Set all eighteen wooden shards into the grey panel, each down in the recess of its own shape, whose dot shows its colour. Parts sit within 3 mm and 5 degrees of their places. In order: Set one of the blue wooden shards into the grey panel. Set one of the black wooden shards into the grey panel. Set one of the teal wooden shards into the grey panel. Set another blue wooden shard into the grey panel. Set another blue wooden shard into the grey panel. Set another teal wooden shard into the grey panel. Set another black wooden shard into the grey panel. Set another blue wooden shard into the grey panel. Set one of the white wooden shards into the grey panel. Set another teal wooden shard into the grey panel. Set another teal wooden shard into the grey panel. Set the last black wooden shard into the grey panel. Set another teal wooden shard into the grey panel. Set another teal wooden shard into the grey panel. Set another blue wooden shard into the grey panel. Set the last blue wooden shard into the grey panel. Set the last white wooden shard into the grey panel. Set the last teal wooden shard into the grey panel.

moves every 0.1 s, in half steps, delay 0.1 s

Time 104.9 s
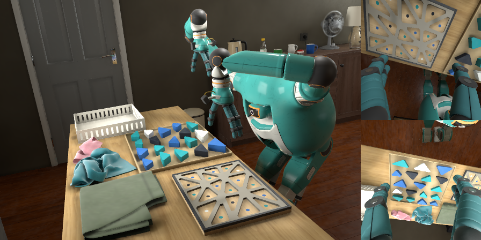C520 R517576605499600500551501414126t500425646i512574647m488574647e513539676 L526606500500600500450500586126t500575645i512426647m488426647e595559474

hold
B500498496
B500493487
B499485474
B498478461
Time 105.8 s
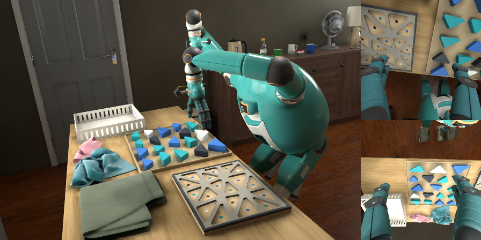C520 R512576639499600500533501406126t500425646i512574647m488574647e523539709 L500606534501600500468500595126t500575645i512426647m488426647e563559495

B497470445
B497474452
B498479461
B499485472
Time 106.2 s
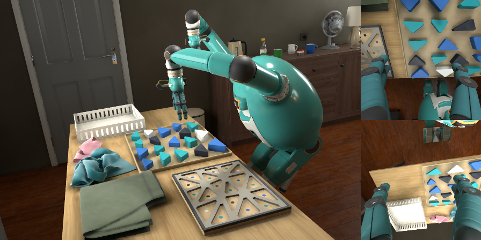C520 R514576665499600500518500402126t500425646i512574647m488574647e535539732 L486606563501600499483501598126t500575645i512426647m488426647e542559514

B499492485
hold
hold
hold
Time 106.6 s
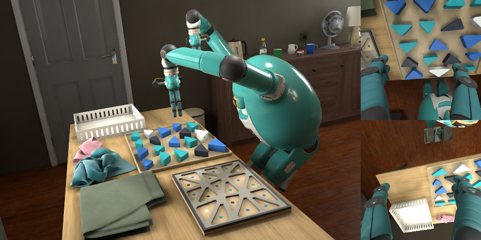C520 R514575668499600500516501401126t500425646i512574647m488574647e537539736 L484606567500600500485500599126t500575645i512426647m488426647e539559518

hold
hold
hold
hold
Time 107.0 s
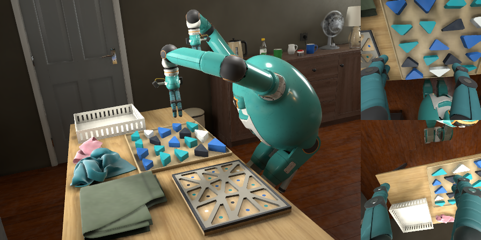C520 R514576669499600500516501401126t500425646i512574647m488574647e537539736 L484606567500600500485500599126t500575645i512426647m488426647e539559517

R499500506 L499508506500504500500t500496500i500504500m500504500
R500500516 L500516518500512500500t500488500i500512500m500512500
R499500531 L499532548500528500500t500488500i500512500m500512500
R498500544 L498546579500544500500t500490500i500511500m500511500
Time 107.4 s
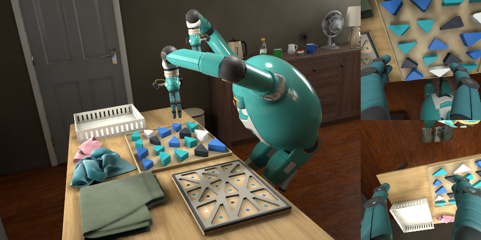C520 R514575672499600500516500401126t500425646i512574647m488574647e538541739 L484610572500600500496500600112t500565646i512436647m488436647e536561519

R497500556 L498552605500560500500t500493500i500511500m500511500
R497500564 L499554624500574500500t500494500i500511500m500511500e434514569
R498500570 L499554632500578502500t500494500i500511500m500511500e433516582
R499502574 L500552628500574502500t500494500i500511500m500511500e436524587
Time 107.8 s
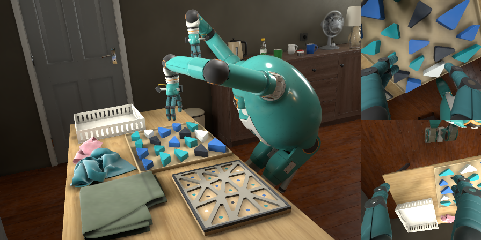C520 R514575684499600500516500401126t500425646i512574647m488574647e539546745 L483620594501600499540501592094t500558646i512447647m488447647e525563529

R498502562 L500542603502560500500t500493500i500511500m500511500e452524573
R499500546e516518523 L499530574502544500500t500492500i500511500m500511500e468518555
R500498535e526504516 L500526560502536501500t500491500i500512500m500512500e476516547
R500498535e534498514 L500526560502534501500t500491500i500510500m500510500
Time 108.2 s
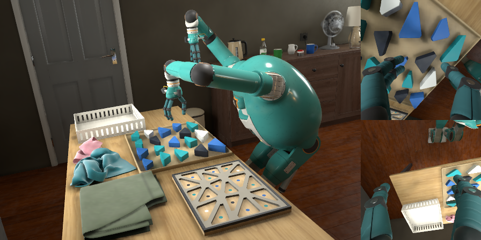C520 R513576697500600500516500401126t500425646i512574647m488574647e544554754 L483630617500600500577500564070t500548646i512461647m488461647e513569548

R499500539e536498514 L500522553500532500500t500491500i500505500m500505500
R499500539e536498514 L499518548500528500500t500492500i500503500m500503500
R499500539e538498512 L500518543500526500500t500494500
R499500539e539496509 L500518541500524502500t500492498i500509498m500509498
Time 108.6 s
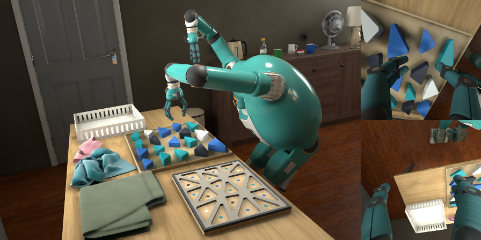C520 R513576706500600500516500401126t500425646i512574647m488574647e552554758 L483634628501600500589500545055t500539646i512467647m488467647e509572558

R499500548e543498508 L500514533500520502500t500496500i500501500m500501500
R497500558e549498509 L499508523500514500500t500493499i500505499m500505499
R499500558e549498507 L499504513t500499501i500497501m500497501
R500500551e542498502 L499500504502502500500t500499500
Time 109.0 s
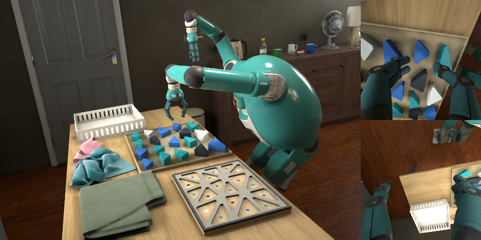C520 R512575717500600500516500401126t500425646i512574647m488574647e562554760 L483636633500600499594500535044t500532645i512471646m488471646e508573563

R499500539e529498501 Lt500501500
R500500525e516498500 Li500498500m500498500
R499500513 L500500500
hold
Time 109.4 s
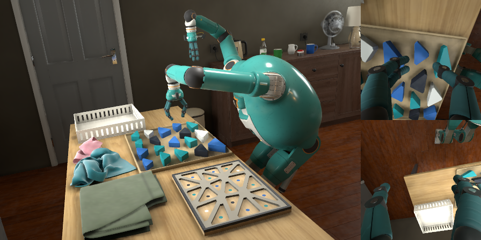C520 R512576723500600500516500401126t500425646i512574647m488574647e566553760 L483636634500600500594500535048t500533645i512468647m488468647e508574563

hold
L499510504498500500500
L498522509
L498536509498502500500
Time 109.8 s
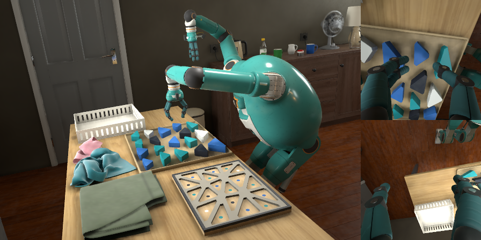C520 R512575723500600500516500401126t500425646i512574647m488574647e566553760 L483639634500600499594500535048t500533645i512468647m488468647e507575564

L499542506
L499540504
L499534502
L500524500
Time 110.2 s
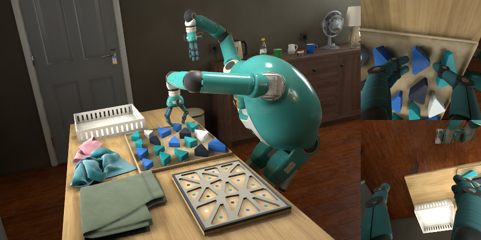C520 R512576723500600500516500401126t500425646i512574647m488574647e566553760 L483647635500600499594500534048t500533645i512468647m488468647e506579565

L500518500
L500512500
hold
hold
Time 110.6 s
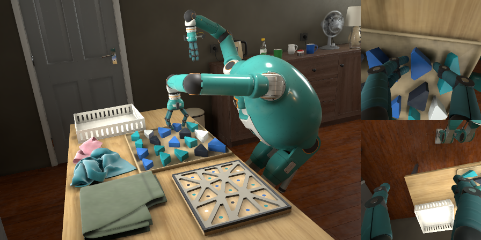C520 R512576723500600500516500401126t500425646i512574647m488574647e566553760 L483650635500600499594500534048t500533645i512468647m488468647e506581565

hold
L500500500
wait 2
Lt500495500i500505500m500505500
hold
Lt500495500i500505500m500505500
Lt500495500i500505500m500505500
Lt500495500i500505500m500505500
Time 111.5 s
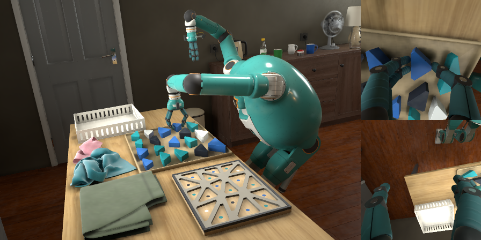C520 R512576723500600500516500401126t500425646i512574647m488574647e566553760 L483650635500600499594500534038t500528645i512473647m488473647e506581565

Lt500501500i500505500m500502500
Lt500497499i500502499m500502499
Lt500493498i500504498m500505498
Lt500489497i500505498m500506498
Li500506498
L500496500i500507499m500507499
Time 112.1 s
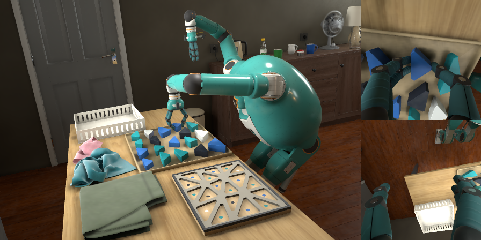C520 R512576723500600500516500401126t500425646i512574647m488574647e566553760 L483650635500600499594500534036t500527645i512474646m488474646e506581565

L500486500
L500474500
L500462500
L500458500
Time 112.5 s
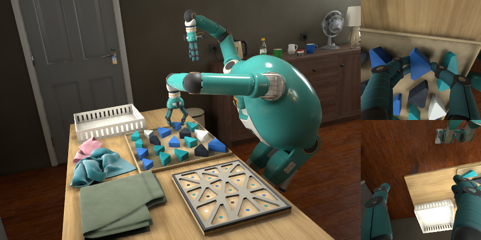C520 R512576723500600500516500401126t500425646i512574647m488574647e566553760 L483646635500600499594500534035t500527645i512474647m488474647e506578565

L500464500
L500478502
L500490500
L500498500
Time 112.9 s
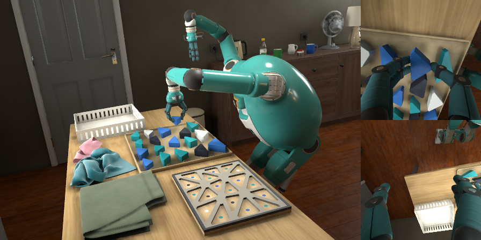C520 R512576723500600500516500401126t500425646i512574647m488574647e566553760 L483640636500600499594500534035t500527645i512474647m488474647e507576565

hold
hold
L503500493
L504500483500498500500
L511500460500494500500
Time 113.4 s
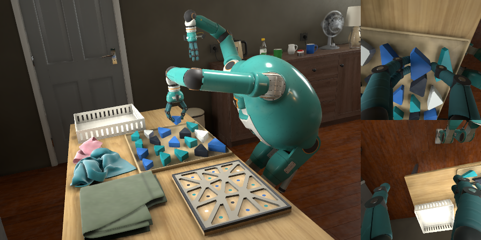C520 R512576723500600500516500401126t500425646i512574647m488574647e566553760 L483639634500600499594500534035t500527645i512474647m488474647e507576565

L519500434500490500500
L527500407500486498500e526486410
L531500390500482498500
L532500385500482500500
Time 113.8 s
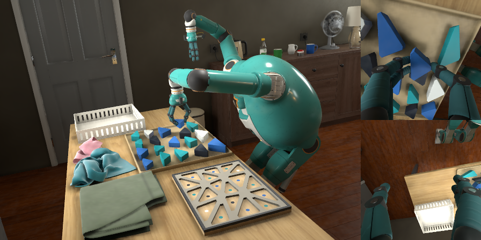C520 R512575723500600500516500401126t500425646i512574647m488574647e566553760 L489639615500600499590500544035t500527645i512474647m488474647e513573545

L534502385500482500500
L534500385500482498500
L534500383500482498500e576496404
L532500383500482498500e585492410
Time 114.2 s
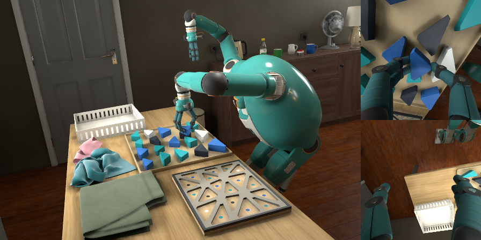C520 R512576723500600500516500401126t500425646i512574647m488574647e566553760 L495640592500600500584500555035t500527645i512474647m488474647e523574527

L532498383500482498500e592494419
L534498383500484500500e601496424
L534500385498484500500
L534500383498482499500
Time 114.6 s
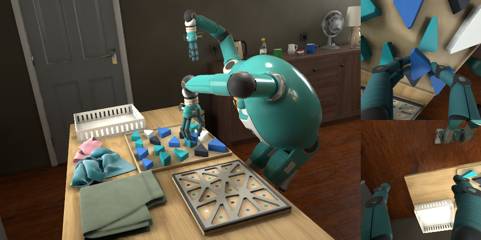C520 R512576723500600500516500401126t500425646i512574647m488574647e566553760 L504640563500600500575500566035t500527645i512474647m488474647e550572505

L532500383500482498500
L534500383500482500500
L534500383498482500500
L534500383498482500500
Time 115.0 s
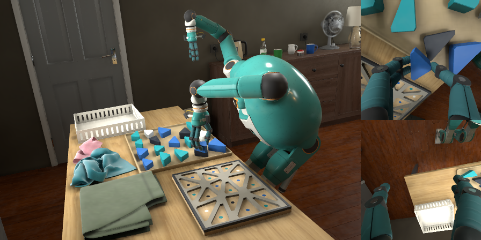C520 R512576723500600500516500401126t500425646i512574647m488574647e566553760 L510640541500600500566500575035t500527645i512474647m488474647e568573498

L533502387500484500500
L528506403500486500500
L523510423498488499500
L515510449498492499500
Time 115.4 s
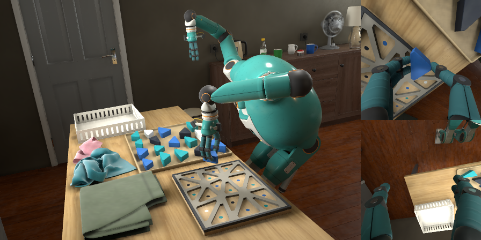C520 R512575723500600500516500401126t500425646i512574647m488574647e566553760 L517641518500600501557499582035t500527645i512474647m488474647e587572496

L506510474
L502508491500498500500
hold
hold
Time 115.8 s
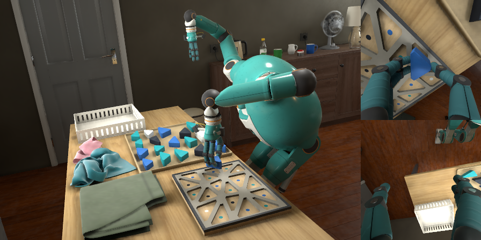C520 R512576723500600500516500401126t500425646i512574647m488574647e566553760 L519642513500600500554500584035t500527645i512474647m488474647e591572497

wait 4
L498504500
L496506501
L494508499
L494510499
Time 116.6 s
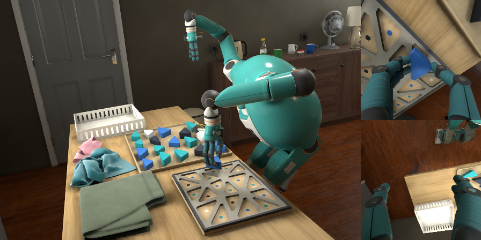C520 R512576723500600500516500401126t500425646i512574647m488574647e566553760 L518643513500600500554500584035t500527645i512474647m488474647e590572496

L494510501
L496510501
L498512500
L500512500
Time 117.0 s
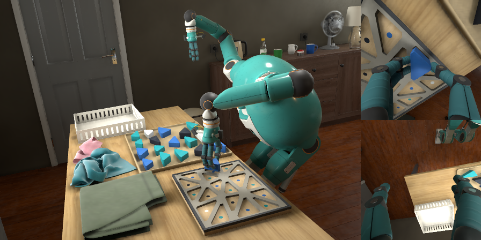C520 R512576723500600500516500401126t500425646i512574647m488574647e566553760 L517645513500600500554500584035t500527645i512474647m488474647e589572496

L500512500
L500510500
L500508500
hold
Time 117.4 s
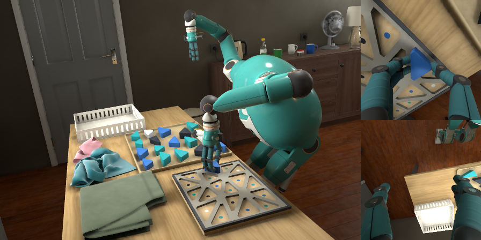C520 R512576723500600500516500401126t500425646i512574647m488574647e566553760 L517648513500600500554500584035t500527645i512474647m488474647e588573496

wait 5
Lt500496499i500504499m500504499
L500500500t500501500i500501500m500501500
L500498500t500502500i500498500m500498500
L500496500t500502500i500497500m500497500
